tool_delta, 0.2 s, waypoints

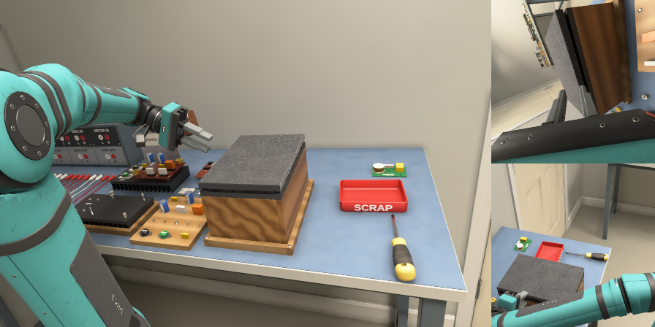R -144 281 770, 83 44 -33, -39 90 22, 25. Camera 476, -6 42 91, 99 15 0

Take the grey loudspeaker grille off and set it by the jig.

R510517513503495492500
